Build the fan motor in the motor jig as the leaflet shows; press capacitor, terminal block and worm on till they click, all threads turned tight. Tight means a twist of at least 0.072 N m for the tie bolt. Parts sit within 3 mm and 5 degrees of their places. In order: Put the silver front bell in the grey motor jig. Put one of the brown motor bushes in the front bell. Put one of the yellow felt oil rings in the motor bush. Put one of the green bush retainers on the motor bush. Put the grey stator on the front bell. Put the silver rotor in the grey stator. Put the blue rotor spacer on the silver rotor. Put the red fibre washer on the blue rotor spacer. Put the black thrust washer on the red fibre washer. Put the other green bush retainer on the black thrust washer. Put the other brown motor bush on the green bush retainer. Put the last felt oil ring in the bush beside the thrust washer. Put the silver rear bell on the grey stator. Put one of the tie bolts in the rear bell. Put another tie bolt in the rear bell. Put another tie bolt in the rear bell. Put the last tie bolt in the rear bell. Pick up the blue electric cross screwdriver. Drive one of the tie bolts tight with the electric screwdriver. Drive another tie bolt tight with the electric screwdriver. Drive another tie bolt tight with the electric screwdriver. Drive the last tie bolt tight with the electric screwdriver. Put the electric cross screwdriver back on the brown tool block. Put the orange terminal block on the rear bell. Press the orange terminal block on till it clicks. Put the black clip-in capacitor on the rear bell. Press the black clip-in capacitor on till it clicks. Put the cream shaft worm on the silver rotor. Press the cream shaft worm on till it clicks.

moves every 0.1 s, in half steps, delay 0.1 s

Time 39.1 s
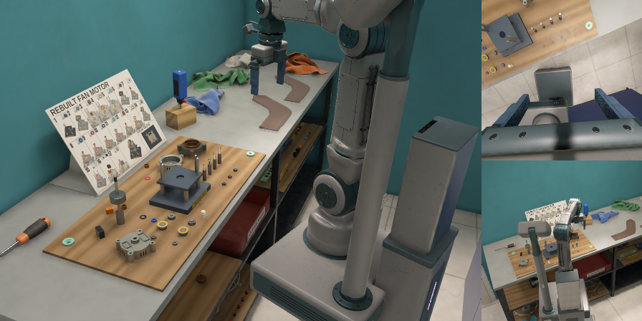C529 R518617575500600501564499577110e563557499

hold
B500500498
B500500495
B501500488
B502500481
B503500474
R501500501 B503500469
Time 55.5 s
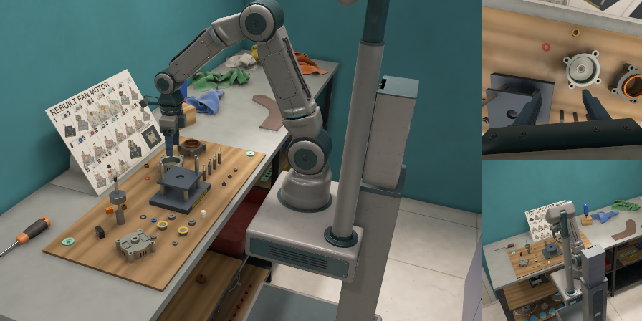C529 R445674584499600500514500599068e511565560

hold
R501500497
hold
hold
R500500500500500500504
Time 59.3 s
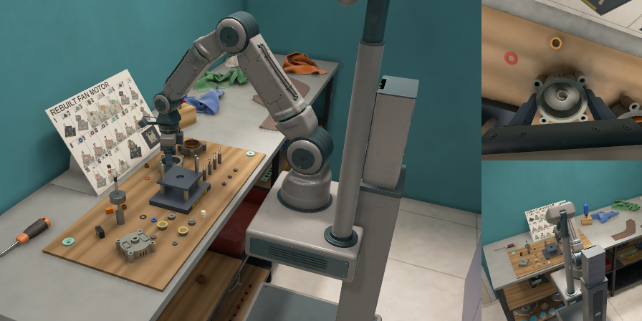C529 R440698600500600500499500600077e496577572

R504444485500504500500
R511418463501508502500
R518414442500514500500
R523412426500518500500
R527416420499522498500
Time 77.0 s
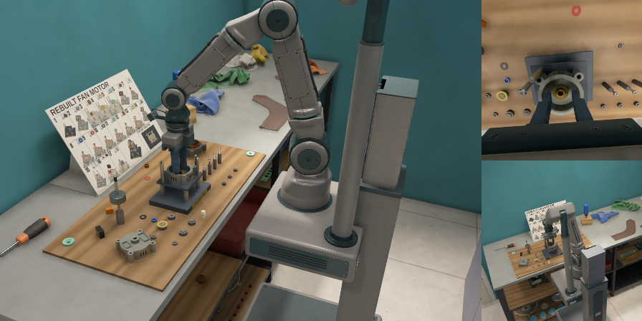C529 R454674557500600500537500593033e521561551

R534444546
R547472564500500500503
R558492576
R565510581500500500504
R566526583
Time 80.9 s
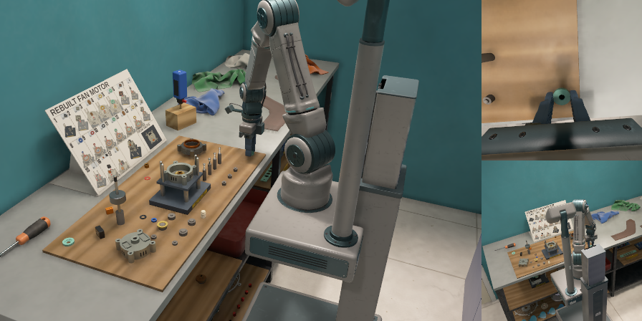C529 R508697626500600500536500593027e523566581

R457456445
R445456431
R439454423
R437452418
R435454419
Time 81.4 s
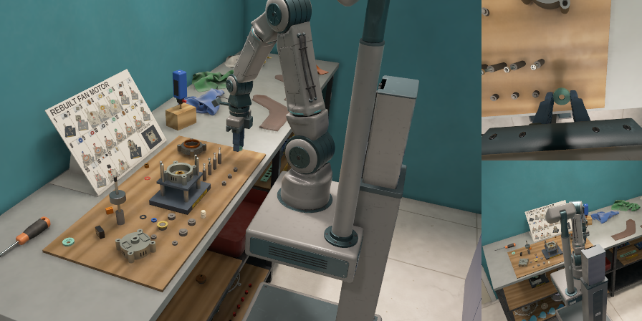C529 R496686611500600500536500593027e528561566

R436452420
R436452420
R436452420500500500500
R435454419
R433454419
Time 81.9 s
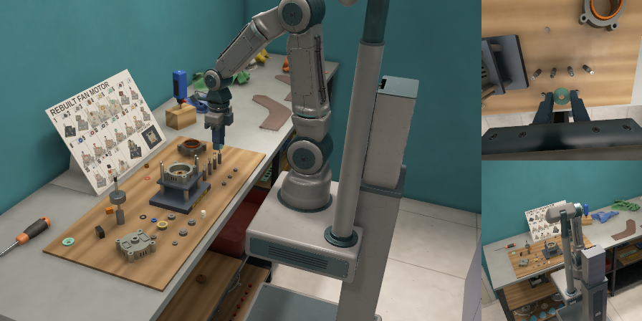C529 R480674590500600501537499593027e535558555

R435454419
R433458419
R434468417
R433488415
R437508418
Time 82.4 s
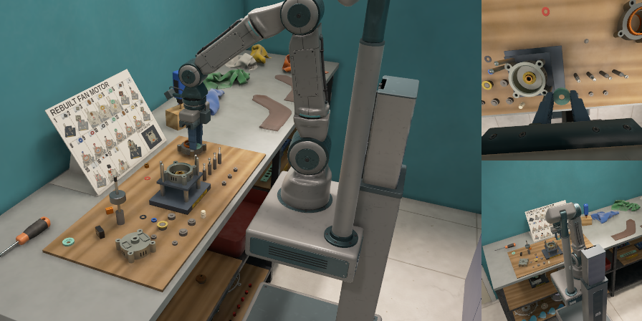C529 R463664570500600501537500593027e536558551

R448526432
R465534453
R481524476
hold
hold
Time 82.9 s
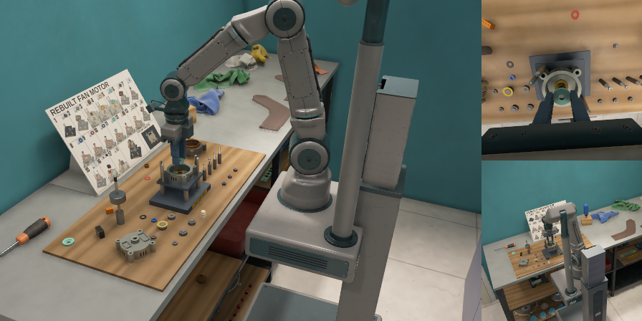C529 R453669557500600500537500593027e525560550

hold
hold
R502520499
R502538499
R502546499
R501538502
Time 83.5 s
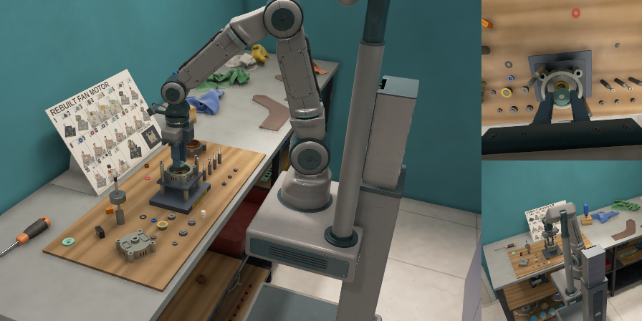C529 R454674557500600500537500593027e522561551

R503528501
R500520500
R500510500
hold
hold
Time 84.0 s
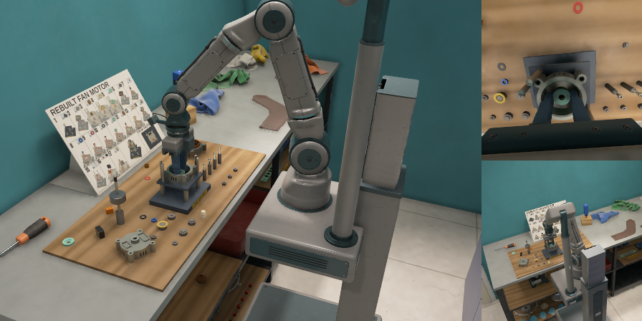C529 R454679557500600500537500593028e519561551

R500502500500500500506
hold
hold
hold
R500496500
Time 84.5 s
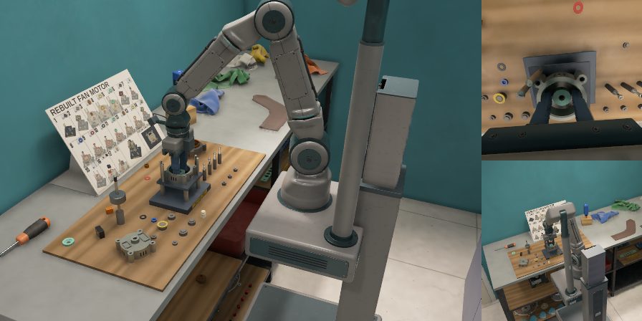C529 R454679557500600500537500593034e519562551

R501478502
R500458504
R499438512500502500500
R500432522500504500521
R502448539499504498500
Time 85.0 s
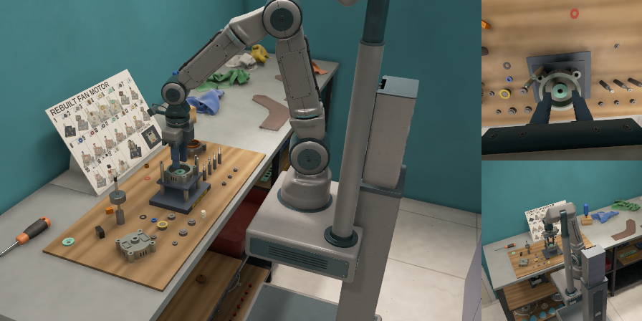C529 R454670558500600500537500593036e523560551

R502472557499506498525
R500504580500510500500
R501524600500512500521
R504536612500514500500
R504538614500514500500
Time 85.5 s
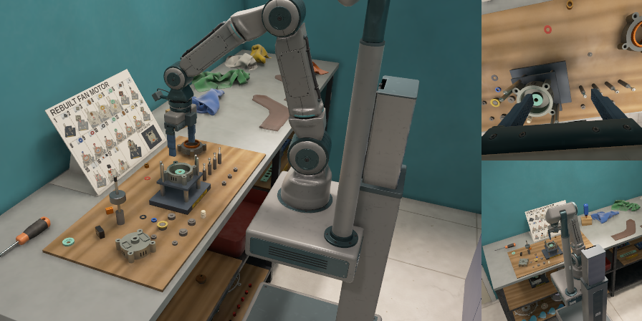C529 R454669579500600499545501589097e522561555

R503538613502514499500
R504536614502514499500
R502536615501514502500
R504536614501514502500
R504536614501512502500e453532550
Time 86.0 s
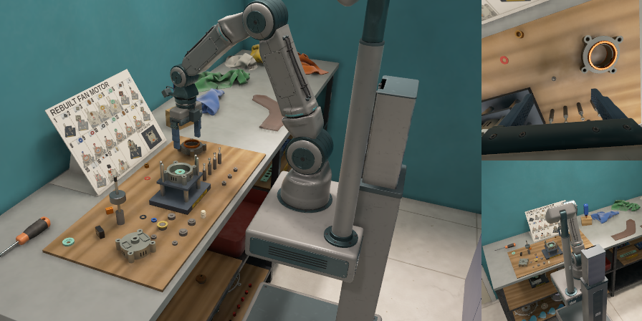C529 R455677605500600499555501584097e514565564

R502536611502512499500e454536552
R502532593502512499500
R503524572500510500500
R503512541
hold
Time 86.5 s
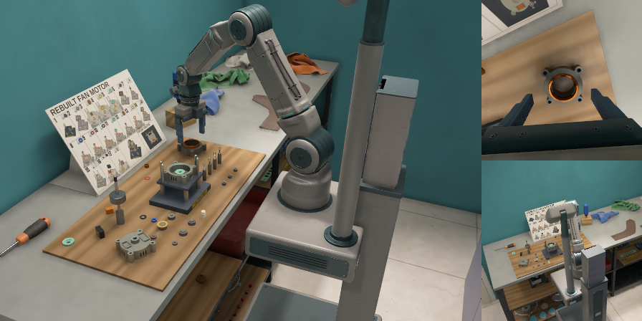C529 R455685628500600499562500578097e504573577

R500500500
hold
hold
R498518496
R499538494
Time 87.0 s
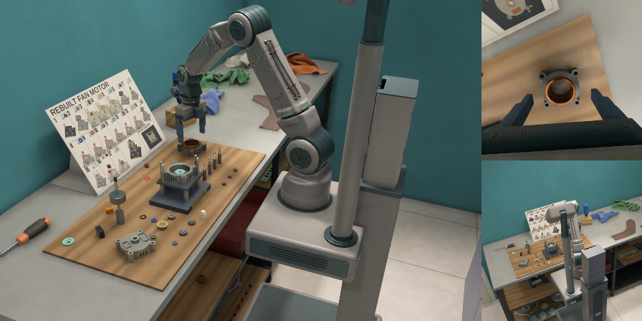C529 R455685629500600500562500578097e504574578

R500552496
R500548500
R500536500
R499524498
hold
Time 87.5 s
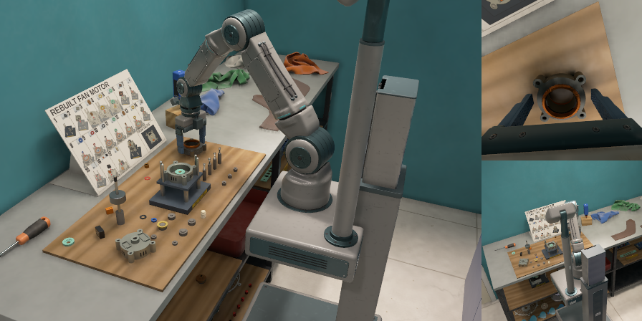C529 R455696629500600499562500578097e500578581

R500504500
R500500500
R500500500500500500468
hold
hold
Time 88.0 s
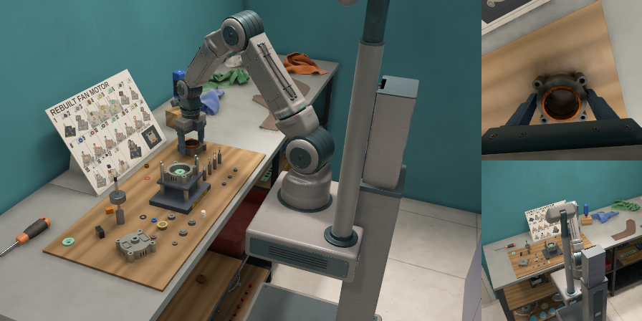C529 R455697628500600500562500578078e499578582

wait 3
R500478491500498500500
R500456478500496500500
R497440450503494501500
R498436425502492499500
R496434408500488500500
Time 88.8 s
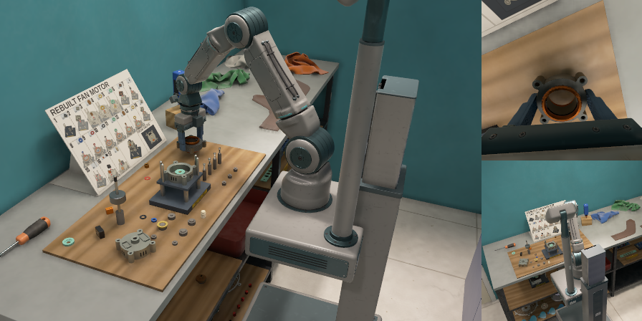C529 R455690624500600500561500579078e502574577

R497434401498488501500
R498434398500488500500
R497434396500488500500
R496434397500488500500
R497436396497488499500
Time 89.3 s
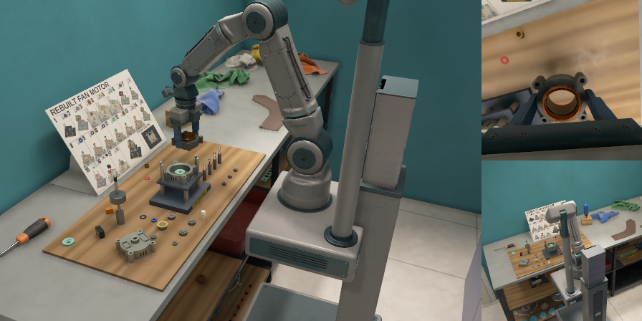C529 R454673597500600501552500586078e518563559

R496438394499488498500
R498444394500486500500
R498460389500486500500
R497478387500486500500
R496494402499488498500
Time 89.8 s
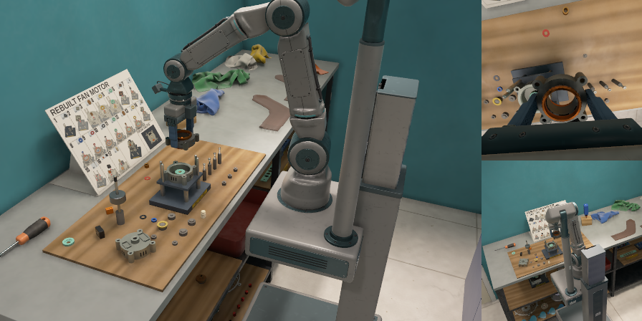C529 R454661573500600501543500590078e528559552

R497500423498492501500
R499500458498496501500
R499498485
hold
hold
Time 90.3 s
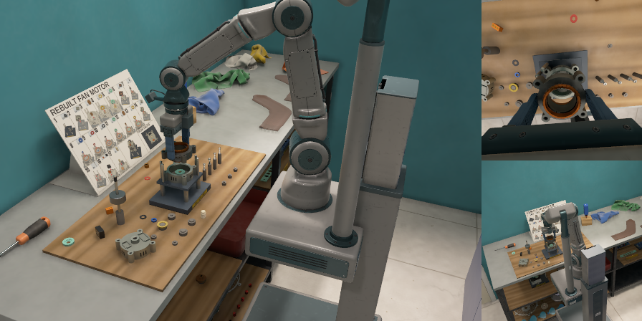C529 R454661557500600500537500593078e529559549

hold
R500508500500504500500
R501520502500508500500
R503524501
R503522501
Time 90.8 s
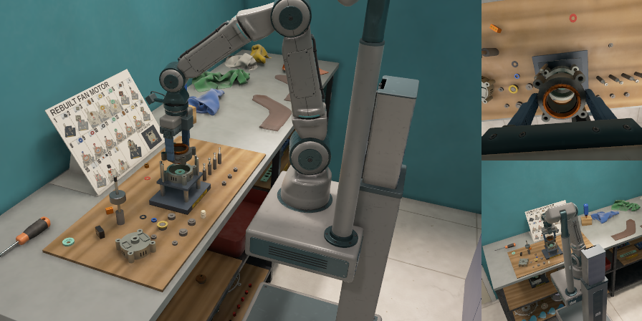C529 R453663557500600500539500592078e528559549

R502524499
R500528500
R500526500
R500518500
R500512500
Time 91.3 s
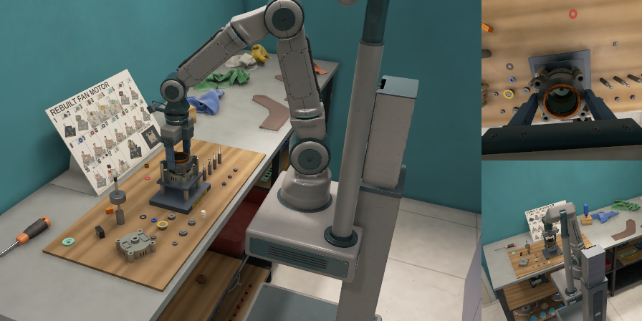C529 R454670557500600500540500592078e524560550

R500510500
R500506500
hold
hold
R502502499500500500514
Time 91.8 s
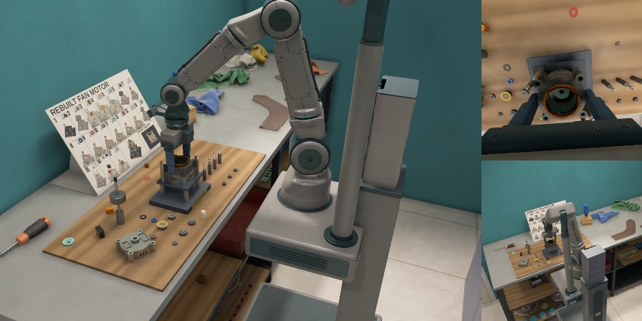C529 R453673557500600500540500592078e522560550

hold
hold
hold
R500492500
R498474501
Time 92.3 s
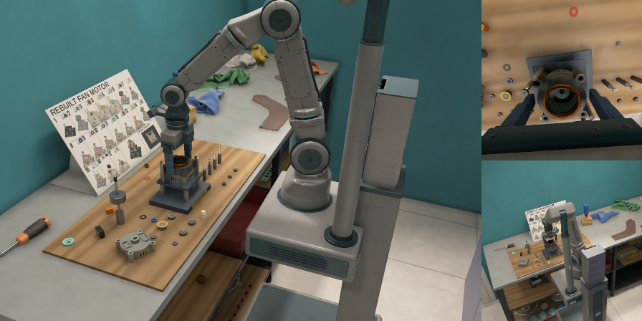C529 R454673557500600500540500592092e522560550

R490458494
R479450481
R462458463500498500500
R445470449
R431480438500498500479
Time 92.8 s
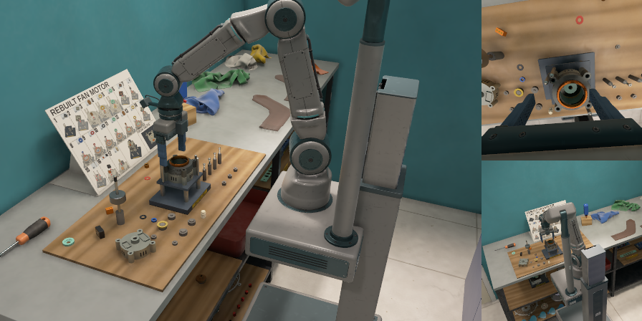C529 R448663552500600500540500592092e525560549

R426482432499498498500
R422480429500498500475
R422482429500498500500
R422482429500498500479
R421484428498496501500
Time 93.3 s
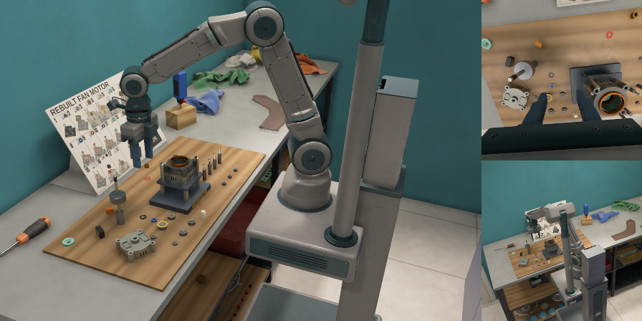C529 R430659535501600500538499592034e511564545

R429486435
R443490448
R463492467
hold
R496498497
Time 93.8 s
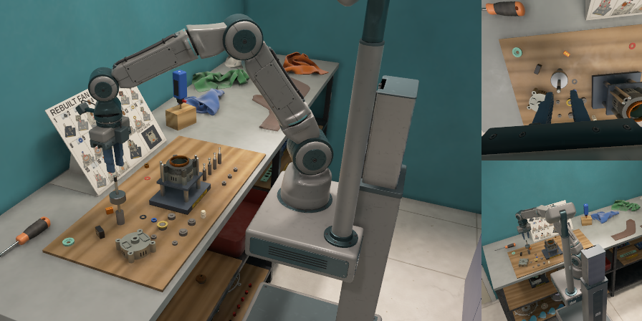C529 R416656522500600500537500593028e498571540

hold
hold
R496520497
R496538496
R496550496
R499546498
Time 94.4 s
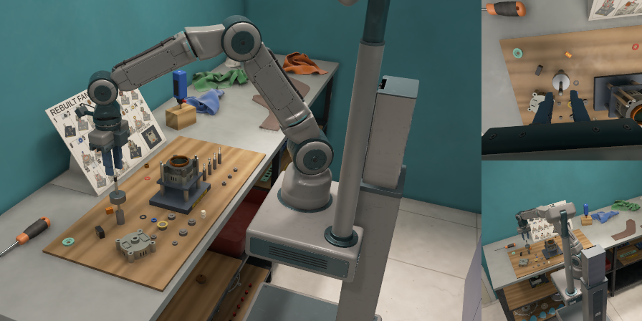C529 R415659521500600500537500593028e496573540

R500536500
R500524500
hold
hold
R501500502
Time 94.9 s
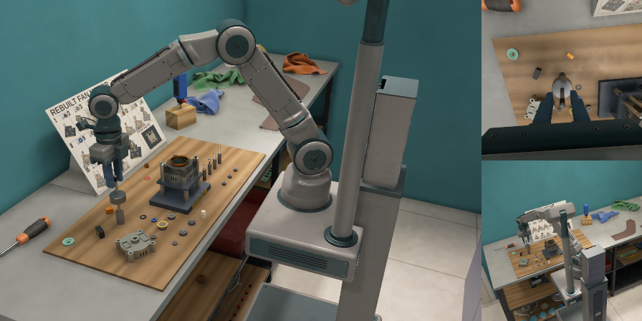C529 R415667521500600500537500593028e494574539

R501500502502500499472
hold
hold
hold
hold
hold
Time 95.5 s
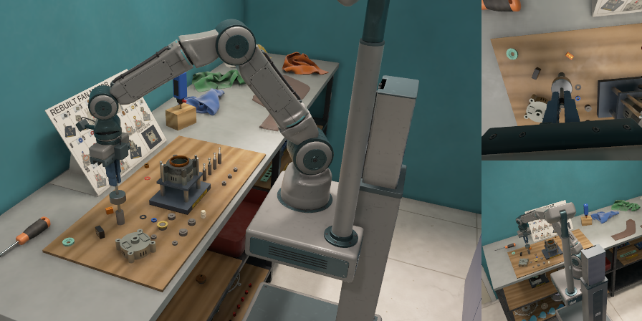C529 R415667521500600500537500593007e494574539

R500476500
R500450500
R501428502
R504426504
R518434518
R537442533
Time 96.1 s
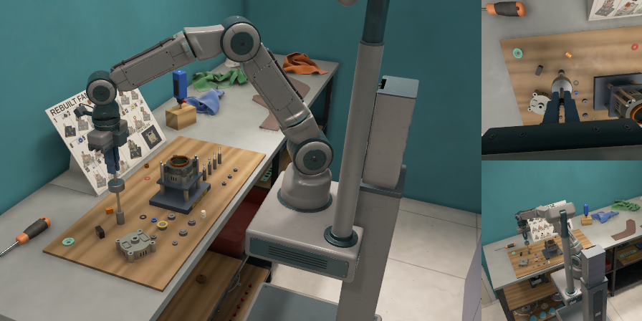C529 R415656521500600500537499593008e497572540

R554444549
R565442559
R571440565
R573440566
R572440567500500500500
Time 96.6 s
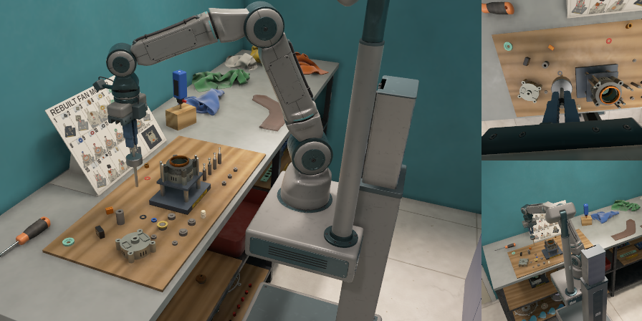C529 R428642533500600500537500593007e513564545

R572446567
R575462570
R578482571
R569496562
R552500546
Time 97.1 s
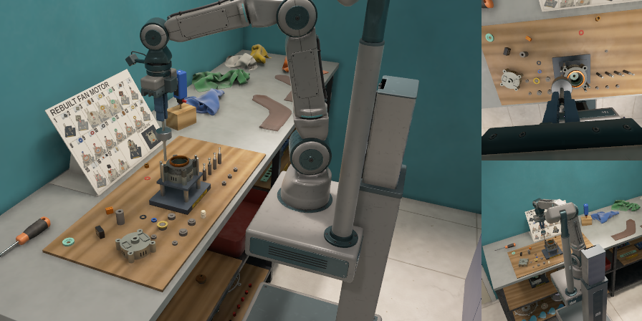C529 R447631550500600500537500593007e533558548

R527500527
hold
R501498502
hold
hold
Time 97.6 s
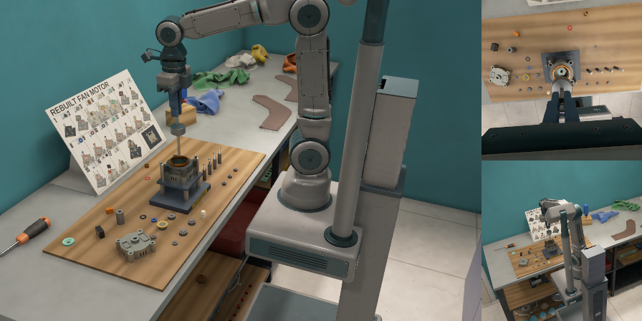C529 R453631557500600501537499593007e539557548

R500516500
R500536500
R500550500
R500548500
R500542500
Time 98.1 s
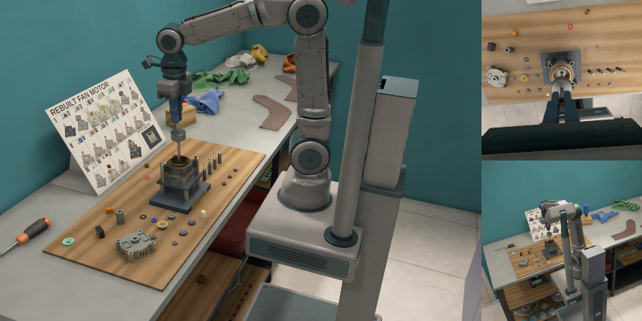C529 R453637557500600501537499593007e538557548

R500534500
R500528500
R500524500
R502530499
R502536499
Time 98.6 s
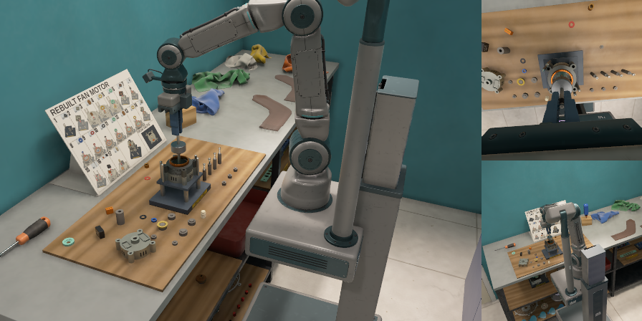C529 R453647557500600501537499593007e535558549

R500540500
R501540502
R501540502
R503538501
R500530500
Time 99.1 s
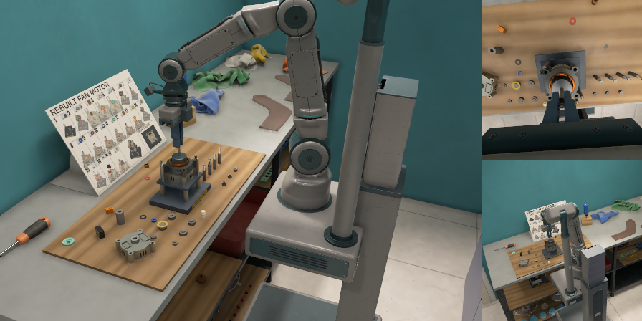C529 R453657557500600500537500593007e531558549

R500522500
R500510500
hold
hold
R500502500498500501514
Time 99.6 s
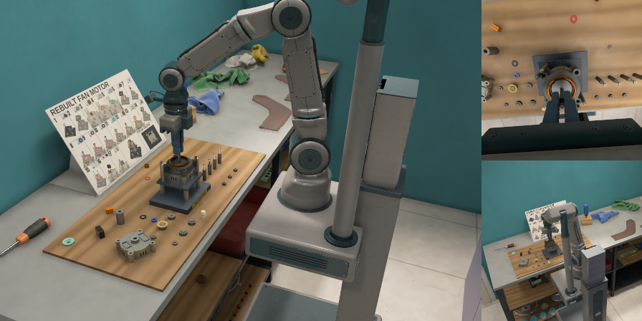C529 R453662557500600500537500593008e529559549

hold
R500502500500500500500
hold
R502490499
R500474500
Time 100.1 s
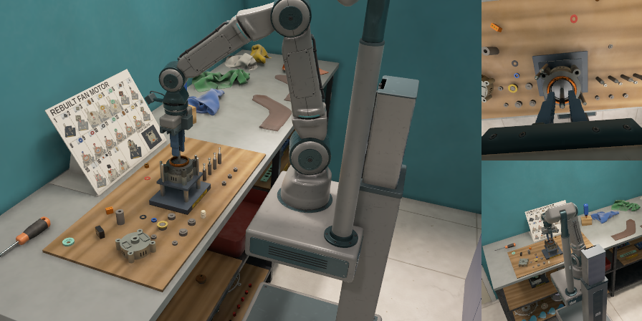C529 R453662557500600500537500593022e529559549

R497458495
R493450486
R487462469
R478488451
R471524443499500498503
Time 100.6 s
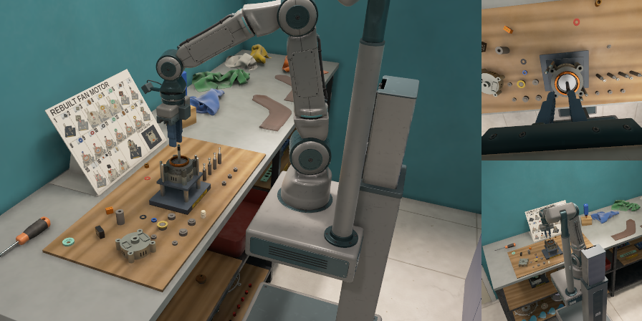C529 R452653553500600500537500593022e532558549

R471554443
R475574445500500500503
R476584447
R477590449
R478594451
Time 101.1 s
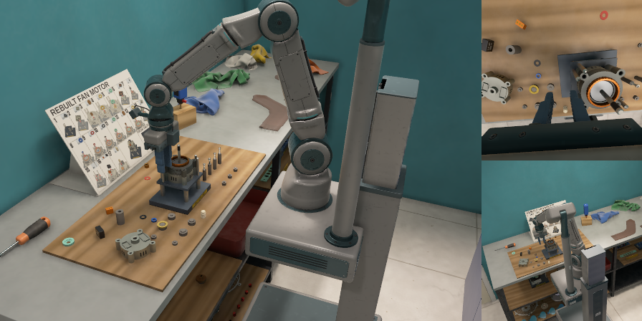C529 R445668539500600500537500593028e520561546

R479594453
R479592453
R480584456500500500503
R485568465
R489542479
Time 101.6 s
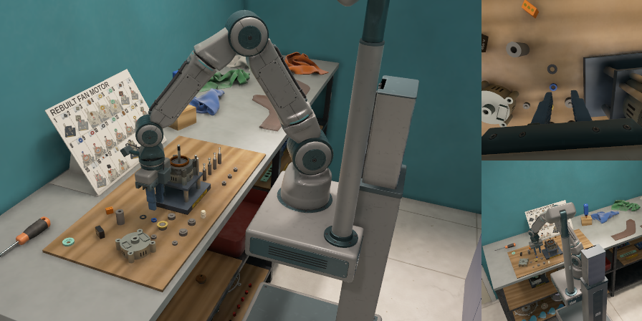C529 R440691527501600500537499593031e501569542

R496518491499500503500
hold
hold
hold
hold
hold
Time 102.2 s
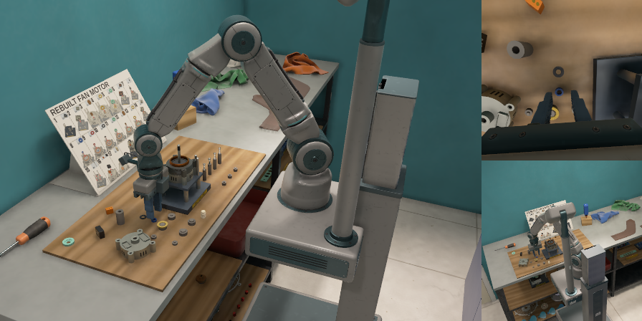C529 R439695525500600500537500593031e497572540

R498514496
R496528493
R496530493
R498518496
R500508500
hold
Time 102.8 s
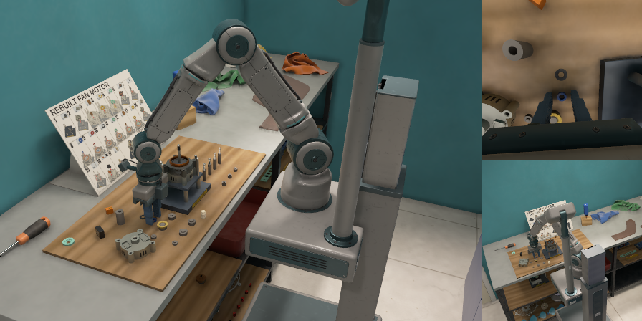C529 R438699524500600500537500593031e494574539

hold
R501500502500500500481
hold
hold
R500500500
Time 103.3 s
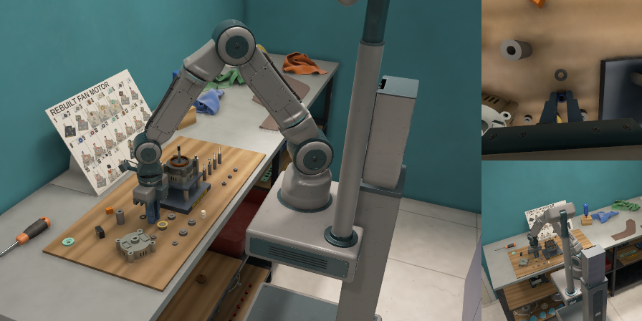C529 R438700524500600500536500593014e493575539

R500500500500500500496
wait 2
R502476504
R505450511
R513426525
R520418539
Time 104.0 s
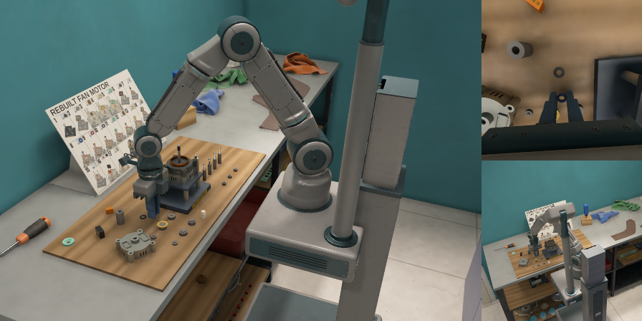C529 R439694525500600500536500593015e497572540

R522412549
R523408551
R523410551
R523410551
R524410553
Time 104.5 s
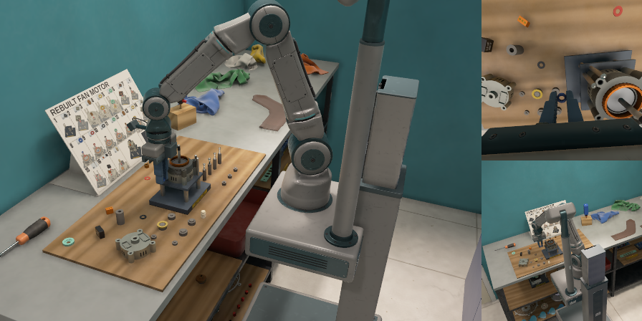C529 R444672537499600500537500593014e514563546

R525412555
R528418560
R529428564
R527446558
R523466547
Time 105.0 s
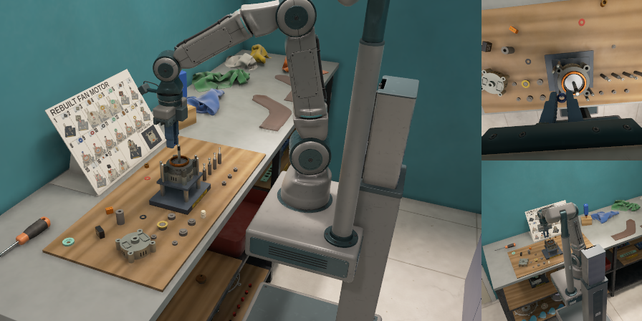C529 R451651552499600500537500593014e531558548

R513484527
R506494513
hold
hold
hold
R499520498
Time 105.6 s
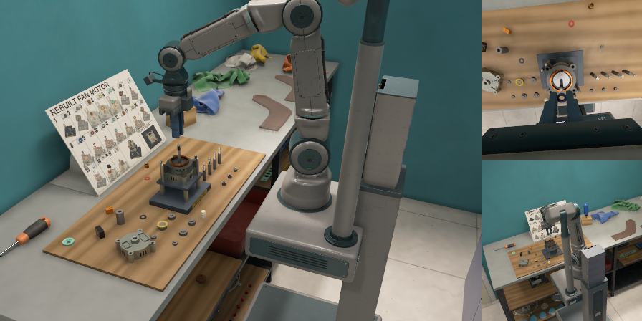C529 R454648557500600500537500593014e535558549

R501538497
R502542499
R502532499
R500528500
R500530500
